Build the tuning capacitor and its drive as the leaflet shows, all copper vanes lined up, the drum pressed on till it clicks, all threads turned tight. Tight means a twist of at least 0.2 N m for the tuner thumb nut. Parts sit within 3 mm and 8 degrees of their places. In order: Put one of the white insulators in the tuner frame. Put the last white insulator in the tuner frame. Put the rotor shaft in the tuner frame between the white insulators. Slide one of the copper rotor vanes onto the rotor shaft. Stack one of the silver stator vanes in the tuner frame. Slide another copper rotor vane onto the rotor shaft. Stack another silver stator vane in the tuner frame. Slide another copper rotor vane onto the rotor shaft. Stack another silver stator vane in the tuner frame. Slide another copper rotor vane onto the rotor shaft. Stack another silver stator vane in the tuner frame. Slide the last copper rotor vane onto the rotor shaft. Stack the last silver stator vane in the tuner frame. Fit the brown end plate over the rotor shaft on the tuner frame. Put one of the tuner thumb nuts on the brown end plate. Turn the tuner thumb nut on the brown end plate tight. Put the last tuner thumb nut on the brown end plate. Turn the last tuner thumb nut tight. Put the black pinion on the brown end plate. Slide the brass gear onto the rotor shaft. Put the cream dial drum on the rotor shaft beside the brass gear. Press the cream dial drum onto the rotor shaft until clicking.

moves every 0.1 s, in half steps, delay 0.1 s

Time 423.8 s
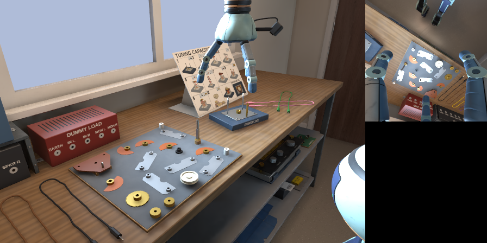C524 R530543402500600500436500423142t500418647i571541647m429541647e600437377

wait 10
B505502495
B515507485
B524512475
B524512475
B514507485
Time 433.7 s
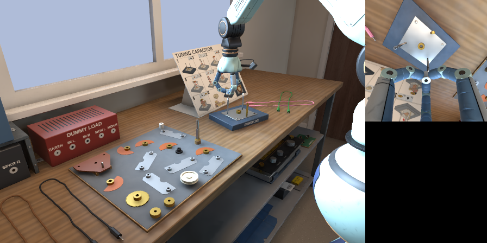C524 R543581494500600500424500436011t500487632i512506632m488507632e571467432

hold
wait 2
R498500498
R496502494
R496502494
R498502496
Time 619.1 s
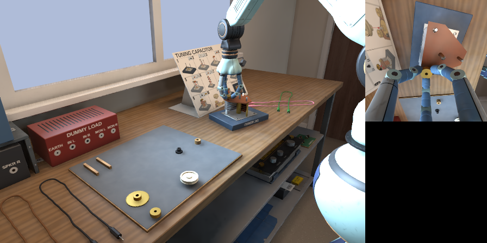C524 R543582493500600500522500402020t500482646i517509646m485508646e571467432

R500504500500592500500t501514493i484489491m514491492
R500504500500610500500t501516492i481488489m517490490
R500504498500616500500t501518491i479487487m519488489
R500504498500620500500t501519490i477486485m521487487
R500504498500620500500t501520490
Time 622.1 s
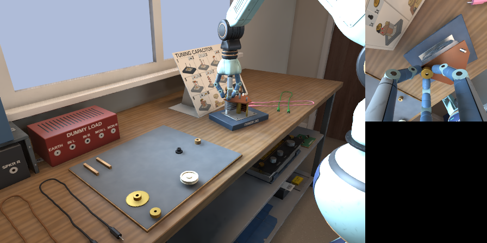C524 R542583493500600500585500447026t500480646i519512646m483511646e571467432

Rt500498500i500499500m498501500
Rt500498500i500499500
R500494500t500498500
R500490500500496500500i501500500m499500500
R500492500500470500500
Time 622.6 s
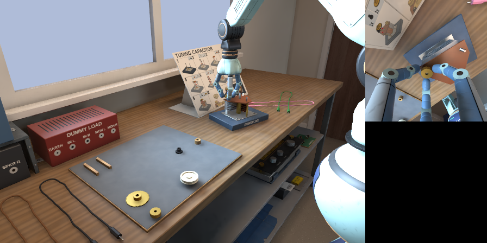C524 R542582493500600500585500447031t500477646i520512646m480512646e571467431

R500498502500442500500
R500500502500416500500
R502500500500400500500
R502500498500392500500
R500500500500392500500
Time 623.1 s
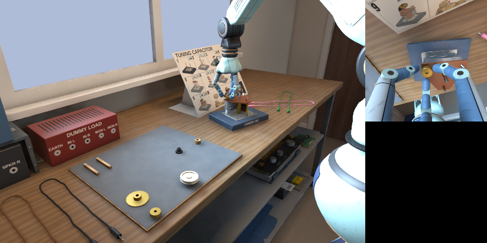C524 R543581493500600500600500505032t500476646i521512646m479512646e571466431

R498500500498392500500
R500500500498390500500
R500500500500390500500
R500500500500392500500
R500500500500390500500
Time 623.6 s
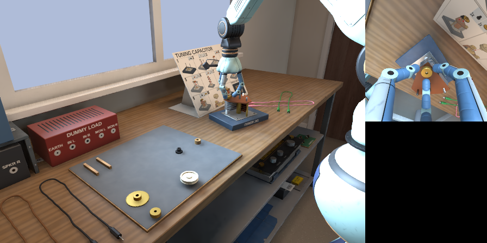C524 R543581493500600500548500588032t500476646i521512646m479512646e571466431

R500500500498392500500
R500500500498392500500
R500502500500390500500
R500500500500392500500
R500500500500390500500
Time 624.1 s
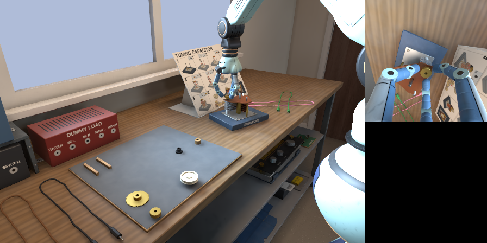C524 R543581493500600500449500586032t500476646i521512646m479512646e571466431

R500500500498390500500
R500500500498390500500
R500500500500390500500
R500500500500392500500
R500502500500392500500
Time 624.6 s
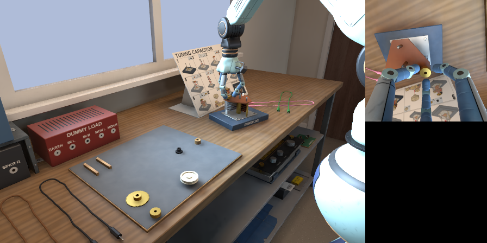C524 R543581493500600500400500498032t500476646i521512646m479512646e571466431

R500504500500392500500
R500504500500392500500
R500504500500390500500
R500504500500394500500
R500504500498394500500
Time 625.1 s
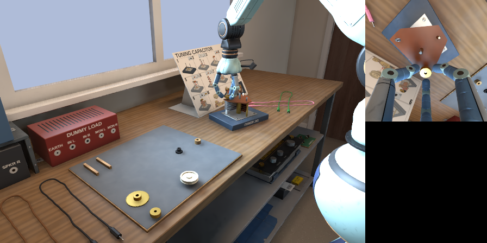C524 R543582493500600500450500413032t500476646i521512646m479512646e571466431

R500504500498406500500
R500504500500428500500t500504500i497499500m503498500
R500502500502460500500
Rt500504500m503498500
R500500500500498500500t500504500i497498500m504498500
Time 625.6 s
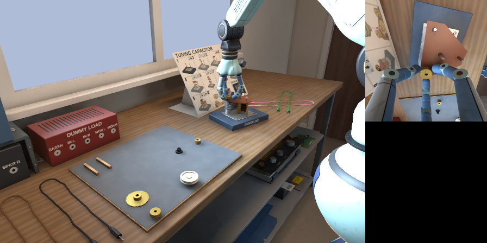C524 R543583493500600500522500403028t500479646i519511646m481511646e571467432

Rt500499500
Rt500499500i497498500m503498500
Rt500507497i493496497m507496497
Rt500515493i484491491m516491490
Rt500521490i477487485m522487485
Rt500519491i478487486
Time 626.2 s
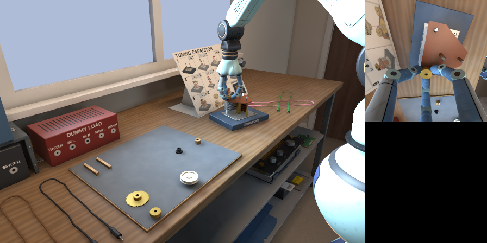C524 R543583493500600500523500403020t500481646i516510646m486508645e571467432

Rt500513495i485491492m514492492
Rt500512495
hold
R500500500500506500500
R500500500500532500500
R500498500500562500500
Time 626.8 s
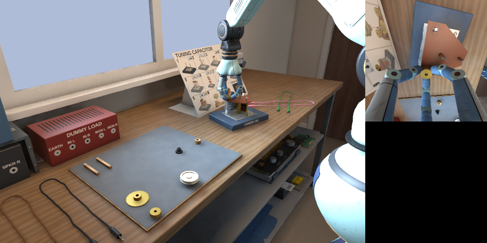C524 R543583493500600500519500402020t500482646i516510646m486509645e571467432

R500500500500590500500
R500500500500608500500t500514493i484490491m515491491
R500500500500618500500t500516492i482489489m517490490
R500500500500618500500t500518491i479488487m519489488
R502500500500620500500t500518490i478487486m520488487
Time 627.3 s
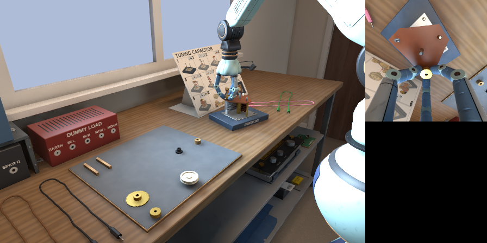C524 R543583493500600500432500426020t500482646i516510646m486508645e571467432

R502498500500620500500
R500498500500620500500
R500500500500616500500
R500498500502618500500
R500498500502620500500
